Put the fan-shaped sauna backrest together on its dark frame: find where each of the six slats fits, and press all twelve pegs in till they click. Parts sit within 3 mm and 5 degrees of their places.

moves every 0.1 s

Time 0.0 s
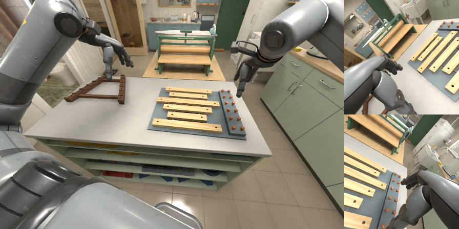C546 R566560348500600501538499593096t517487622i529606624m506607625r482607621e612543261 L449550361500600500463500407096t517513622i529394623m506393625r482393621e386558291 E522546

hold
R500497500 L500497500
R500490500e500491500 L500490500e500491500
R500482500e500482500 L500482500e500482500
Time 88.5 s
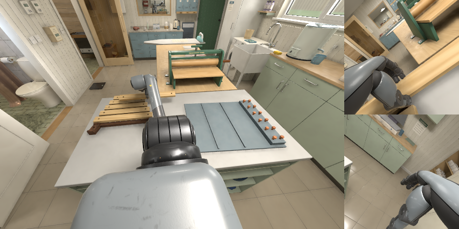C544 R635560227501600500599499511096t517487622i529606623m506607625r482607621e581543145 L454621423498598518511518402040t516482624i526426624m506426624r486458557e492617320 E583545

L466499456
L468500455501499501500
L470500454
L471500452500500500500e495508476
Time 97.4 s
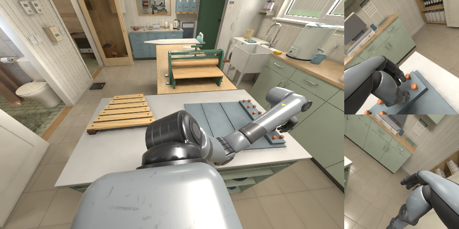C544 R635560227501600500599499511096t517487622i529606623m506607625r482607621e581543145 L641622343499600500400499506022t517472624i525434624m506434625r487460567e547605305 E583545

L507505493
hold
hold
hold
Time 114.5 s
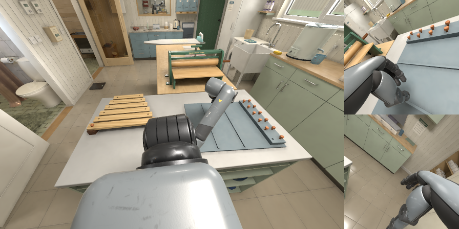C544 R635561227501600500599499511096t517487622i529606623m506607625r482607621e581543145 L571618382500600500437500422022t516473624i525434624m506434624r487460567e511622306 E583545

L552500483500513499500
L553499482500513499500
L553499480500513499500
L552498479500513499500
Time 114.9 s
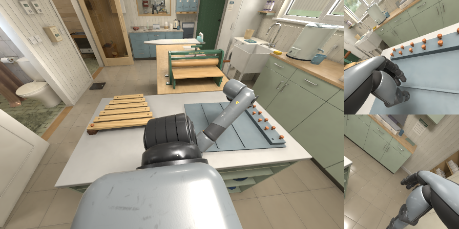C544 R635561227501600500599499511096t517487622i529606623m506607625r482607621e581543145 L594618373501600499423500436022t516473624i525434624m506434624r487460567e519619309 E583545

L550498479500513499500
L550499478500513499500
L550499476500513499500
L549498475501512500500
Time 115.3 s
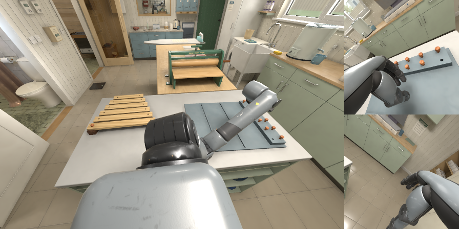C544 R635561227501600500599499511096t517487622i529606623m506607625r482607621e581543145 L617617363501600499412500453022t516473624i525434624m506434624r487460567e530614310 E583545

L549498474501512499500
L549499473500513499500
L548499472500512499500
L546500472500509499500
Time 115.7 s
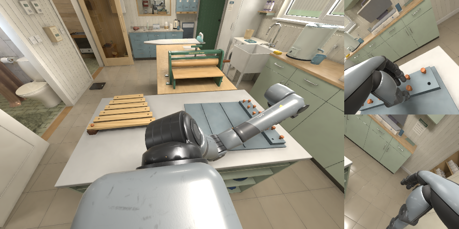C544 R635561227501600500599499511096t517487622i529606623m506607625r482607621e581543145 L638617351501600499405500469022t516473624i525434624m506434624r487460567e542607310 E583545

L544503472500506499500
L535506477500503499500
L523508484
L511507492
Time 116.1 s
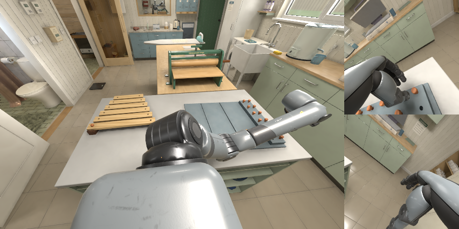C544 R635561227501600500599499511096t517487622i529606623m506607625r482607621e581543145 L651620342501600499404501473022t516473624i525434624m506434624r487460567e550602307 E583545

L503503497
L500501500
hold
hold
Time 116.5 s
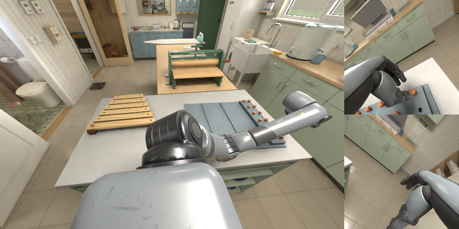C544 R635561227501600500599499511096t517487622i529606623m506607625r482607621e581543145 L652620342501600499404501473022t516473624i525434624m506434624r487460567e550602306 E583545

L500504499
L501510498501500501500
L501517497
L500521497
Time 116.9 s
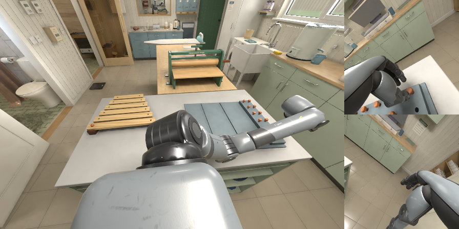C544 R635561227501600500599499511096t517487622i529606623m506607625r482607621e581543145 L652626341500600500404500473022t516473624i525434624m506434624r487460567e549603306 E583545

L500521498
L500517499t500498500
L500511500t500494500i500504500m500504500
L500507500
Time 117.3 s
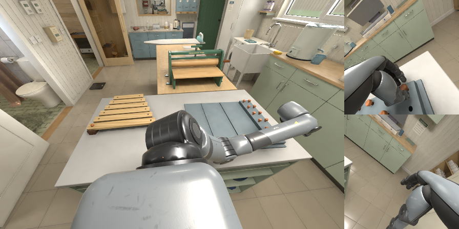C544 R635561227501600500599499511096t517487622i529606623m506607625r482607621e581543145 L652632340500600500404501473017t517469624i525436625m506435624r487460567e548604305 E583545

L500505500t500495500i500504500m500504500
Lt500495500i500505500m500504500
Lm500504500
Lt500499500i500501500m500499500
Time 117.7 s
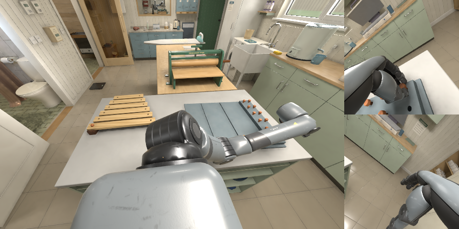C544 R635561227501600500599499511096t517487622i529606623m506607625r482607621e581543145 L652633340501600500404501473011t516467624i525440625m506439625r487460567e548605305 E583545

Lt501492498i500502499m500503499r500500499
Lt502484494i500506497m500506497r500500497
Lt503480492i499509497m500509496
L500494500t502484494i499508497m500507496r500500497
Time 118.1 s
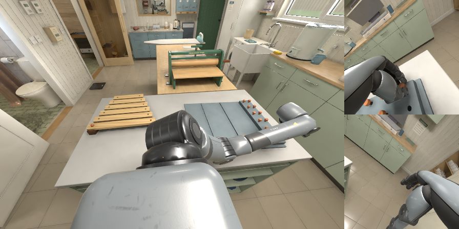C544 R635561227501600500599499511096t517487622i529606623m506607625r482607621e581543145 L652633340500600500404500473008t517464623i525440624m506438624r487460564e548605305 E583545

L500484500m500509497r500500497
L497473502500499500500t501488496i499507498m500507497r500500497
L491465505500498501500r500500497
L480466512500495501500r500500497
